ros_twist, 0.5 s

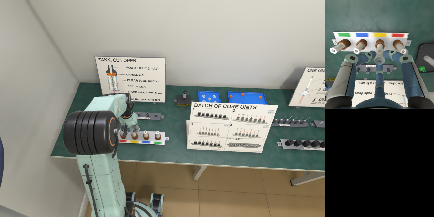R 392 31 125, -2 -1 -100, 50 86 -2, 19, tips 0 -18 146, 15 8 146, -15 9 146. Base. Camera -31 -171 996, 54 4 -84, 4 -100 -2

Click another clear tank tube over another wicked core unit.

twist: {linear: {x: 0.000, y: 0.000, z: -0.014}, angular: {x: 0.00, y: 0.00, z: 0.00}}
gripper: {position: 0.004}
thumb: {thumb_x: 0.000, thumb_y: 0.000, thumb_z: 0.000}
index: {index_x: 0.000, index_y: 0.000, index_z: 0.000}
middle: {middle_x: -0.001, middle_y: -0.002, middle_z: 0.002}
cmd_vel: {linear: {x: 0.000, y: 0.000}, angular: {z: 0.000}}
